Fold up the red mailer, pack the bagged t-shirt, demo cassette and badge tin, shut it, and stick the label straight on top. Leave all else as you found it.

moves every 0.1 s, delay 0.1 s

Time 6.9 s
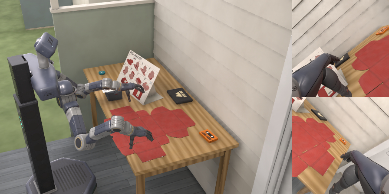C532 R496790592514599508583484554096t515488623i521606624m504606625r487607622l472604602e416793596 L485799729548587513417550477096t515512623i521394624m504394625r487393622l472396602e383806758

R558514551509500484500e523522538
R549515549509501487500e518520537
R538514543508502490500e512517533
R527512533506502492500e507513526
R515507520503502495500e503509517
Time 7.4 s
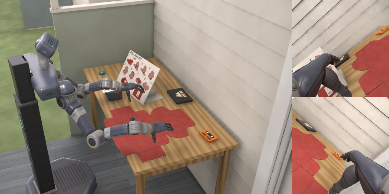C532 R525797616537590523576457549096t515488623i521606624m504606625r487607622l472604602e428803615 L486799729548587513417550477096t515512623i521394624m504394625r487393622l472396602e383806758

R505502508
hold
hold
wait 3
R497498501
hold
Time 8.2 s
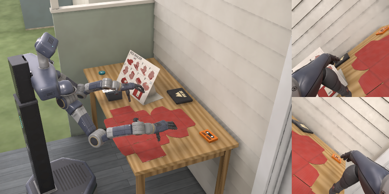C532 R531800623542587526574451545096t515488623i521606624m504606625r487607622l472604602e429805620 L486799729548587513417550477096t515512623i521394624m504394625r487393622l472396602e383806758

hold
hold
R504510503t500506501i500494501m500493500r500493500l500495503 L504512503t500494501i500506501m500507500r500507500l500505503
R509522505501500499500t500512501i500488501m500488500r500488500l500491505 L509524505t500489501i500512501m500512500r500512500l500509505
R510528506t500512501i500487501m500488500r500488500l500491504 L510529506t500488501i500513501m500512500r500512500l500509504
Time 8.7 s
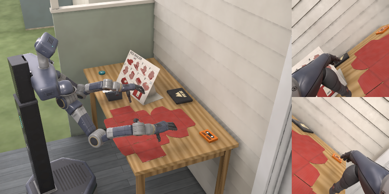C532 R532803624542587526574450545095t515492624i521601625m504602625r488602622l472602604e429806620 L487803730548587513417550477095t515508624i521399625m504398625r488397622l472398604e382806758

R509525505t500512500i500488500m500488500r500488500l501490504 L509526505t500487500i500512500m500512500r500512500l501510504
R505514503t500512500i500489500m500488500r500488500l501492503 L505515503500500500500t500488500i500511500m500512500r500512500l501508503
R500503501t500512500i500489500m500488500r500488500l500486502 Lt500488500i500511500m500512500r500512500l500514502
Rt500512500i500489500m500488500r500488500l500486501 Lt500488500i500511500m500512500r500512500l500514501
Rt500503500i500499500m500499500r500495500l500494499 L498499500t500496500i500502500m500501500r500506500l500506499
